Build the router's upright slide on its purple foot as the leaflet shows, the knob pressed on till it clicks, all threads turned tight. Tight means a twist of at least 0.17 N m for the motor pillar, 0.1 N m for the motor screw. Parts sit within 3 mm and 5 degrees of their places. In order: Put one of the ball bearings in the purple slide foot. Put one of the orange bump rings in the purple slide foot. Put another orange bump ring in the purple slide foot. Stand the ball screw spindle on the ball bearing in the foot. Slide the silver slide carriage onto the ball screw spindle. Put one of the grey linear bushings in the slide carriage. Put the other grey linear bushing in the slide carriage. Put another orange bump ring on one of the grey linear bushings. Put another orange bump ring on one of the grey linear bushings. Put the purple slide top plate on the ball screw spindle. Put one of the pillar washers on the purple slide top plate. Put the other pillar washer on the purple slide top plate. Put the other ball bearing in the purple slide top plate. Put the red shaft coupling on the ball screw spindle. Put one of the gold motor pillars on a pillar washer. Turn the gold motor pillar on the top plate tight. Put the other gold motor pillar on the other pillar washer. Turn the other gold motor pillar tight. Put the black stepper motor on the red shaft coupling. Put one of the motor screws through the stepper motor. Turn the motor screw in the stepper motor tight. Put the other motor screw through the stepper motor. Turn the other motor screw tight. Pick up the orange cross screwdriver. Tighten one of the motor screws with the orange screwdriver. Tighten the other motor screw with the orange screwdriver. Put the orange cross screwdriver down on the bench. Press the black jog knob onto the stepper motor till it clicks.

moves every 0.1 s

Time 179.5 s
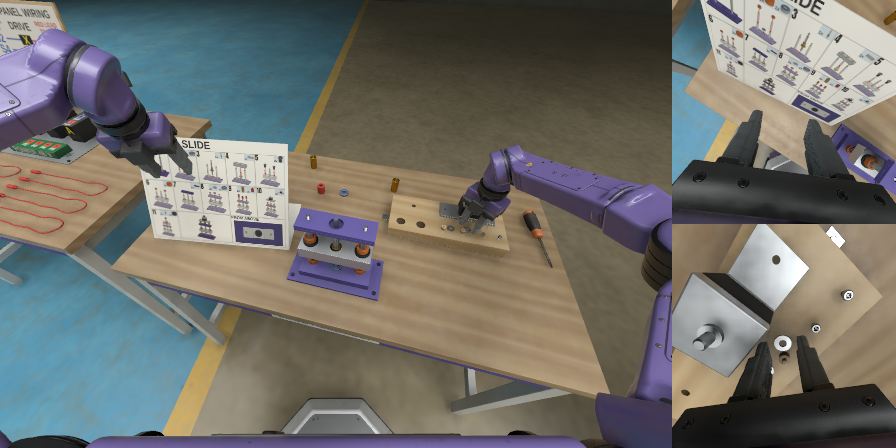C550 R601646371500600500558500418031e612565292 L420583358494594534598500518051e384539266 E500550

R500512501
R500509500
hold
hold
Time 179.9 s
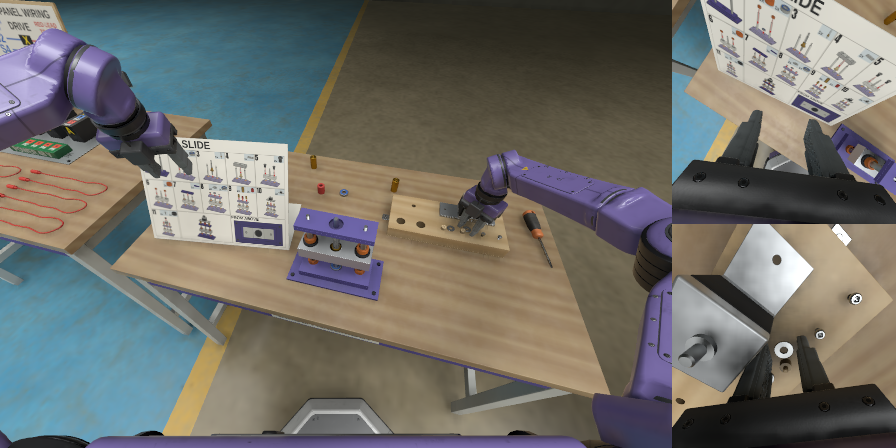C550 R601649372500600500558500418031e611566293 L420583358494594534598500518051e384539266 E500550

R500501500499500500497
hold
hold
R500501500500500500497
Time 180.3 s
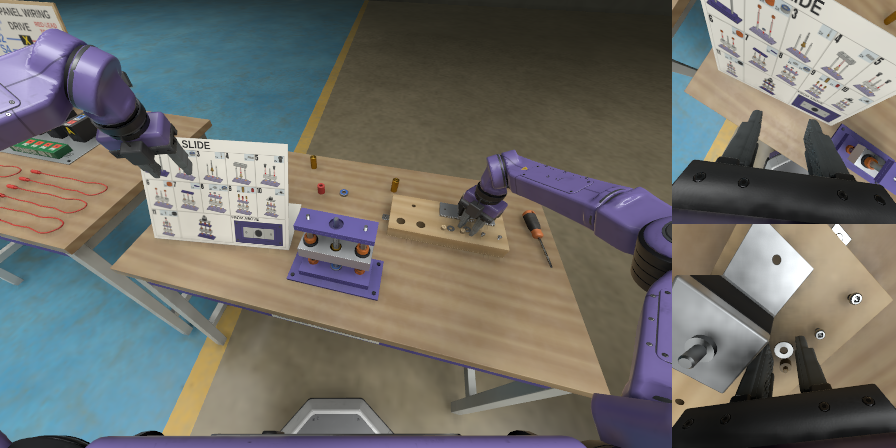C550 R601649372500600500558500418028e611566293 L420583358494594534598500518051e384540266 E500550

hold
R500501500500500500497
hold
R500501500500500500497
hold
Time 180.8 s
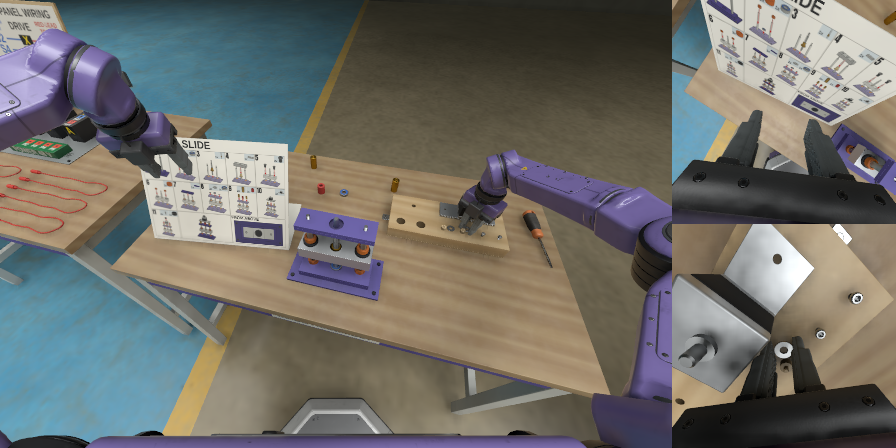C550 R601649372500600500558500418021e611566293 L420583358494594534598500518051e384540266 E500550

hold
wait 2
R501494500
R500487499
R494479498
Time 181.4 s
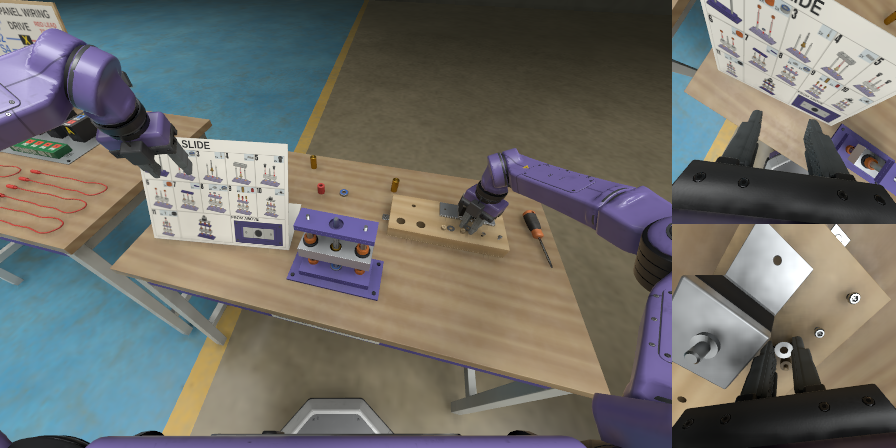C550 R601647372500600500558500418021e611566293 L420583358494594534598500518051e383539266 E500550

R485474496
R470469493500499500500
R458465491
R448462489500498500500
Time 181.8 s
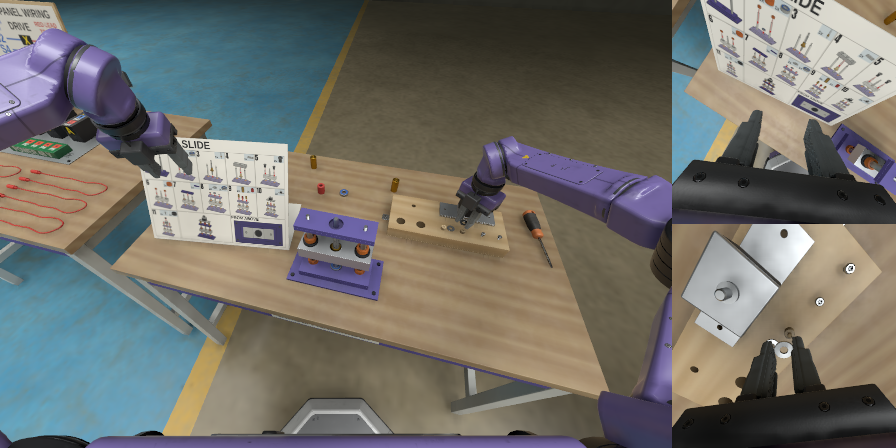C550 R592638370500600500558500419021e612561291 L420583358494594534598500518051e383539266 E500550

R443459487
R440458486499498500500
R440457486499498500500
R439457486499498501500
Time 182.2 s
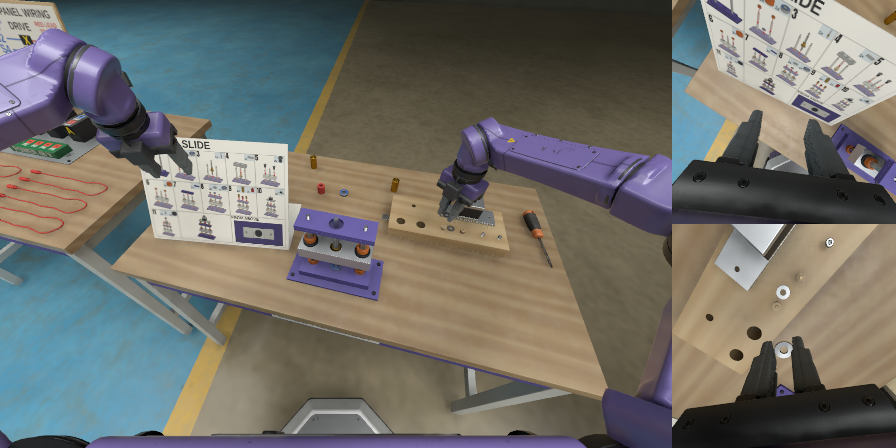C550 R577627367500600500559500420021e609554291 L420583358494594534598500518051e384539266 E500550

R439457486499497501500
R439458486
R438459486500498500500
R436461485500498500500
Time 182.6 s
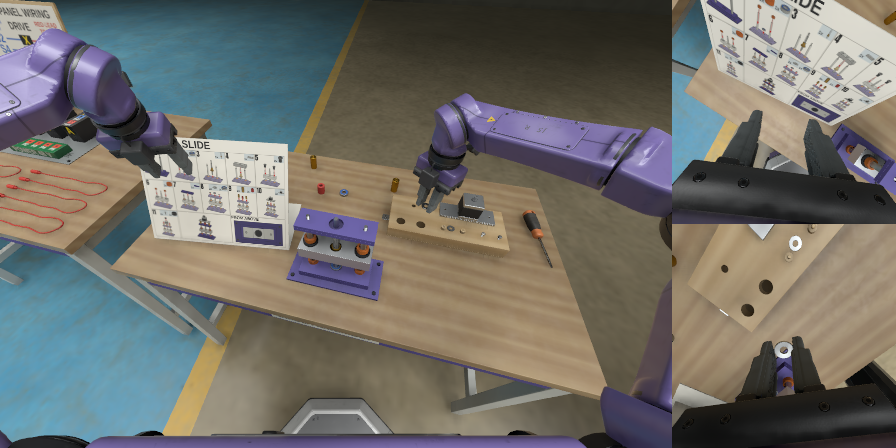C550 R556613362500600500561500421021e603547293 L420583358494594534598500518051e384539266 E500550

R435464485500498500500
R433469484
R432474484500498500500
R430479484500498500500
